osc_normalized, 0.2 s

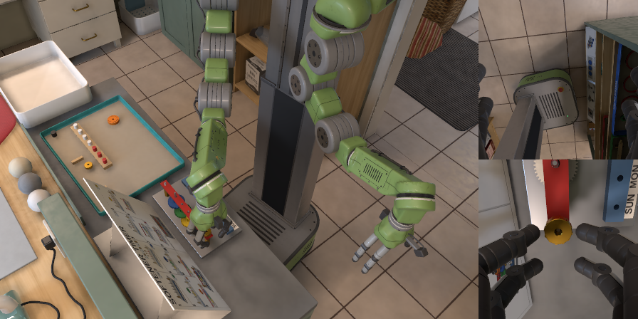R 511 180 94, 0 -1 -100, -98 18 0, 32, tips 18 -24 147, 18 24 146, -18 24 146, -18 -24 146. L 245 556 125, 0 0 -100, 96 -29 0, 126, tips 18 74 147, 18 -74 147, -18 -74 147, -18 74 147. Base. Camera 905 618 1135, -48 -42 -77, -68 73 2

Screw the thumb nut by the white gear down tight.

[-0.044, -0.007, -0.002, 0.003, 0.001, 0.669, 0.50, 0.000, 0.000, 0.000, 0.000, 0.000, 0.000, 0.000, 0.000, 0.000, 0.000, 0.000, 0.000, 0.000, 0.000, 0.000, 0.000, 0.000, 0.000, -1.00, 0.000, 0.000, 0.000, 0.000, 0.000, 0.000, 0.000, 0.000, 0.000, 0.000, 0.000, 0.000, 0.000, 0.000, 0.000]
